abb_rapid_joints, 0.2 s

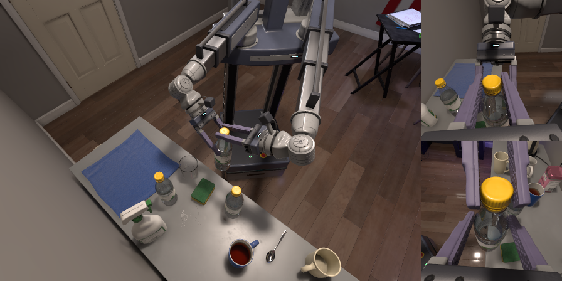R joints 32 61 61 49 -80 99, 622 -325 262, 55 53 -64, 69 -72 -1, 59. L joints -24 180 194 70 -103 85, 618 -329 338, -58 -75 -33, -79 61 0, 31. Torso joints 727. Camera 1027 -389 868, -58 3 -81, 8 100 -2
T_ROB_R: MoveAbsJ [32.5,61.2,61.2,49.1,-79.8,99.0], vmax, fine, tool0;
T_ROB_R: g_MoveTo 59.2;
T_ROB_L: MoveAbsJ [-24.4,180.5,193.9,70.5,-102.5,85.4], vmax, fine, tool0;
T_ROB_L: g_MoveTo 30.8;
Set_torso [727.1];

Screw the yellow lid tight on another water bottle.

T_ROB_R: MoveAbsJ [32.5,62.1,62.1,49.1,-80.3,98.2], vmax, fine, tool0;
T_ROB_R: g_MoveTo 49.3;
T_ROB_L: MoveAbsJ [-25.1,197.5,210.8,69.5,-110.8,82.3], vmax, fine, tool0;
T_ROB_L: g_MoveTo 25.2;
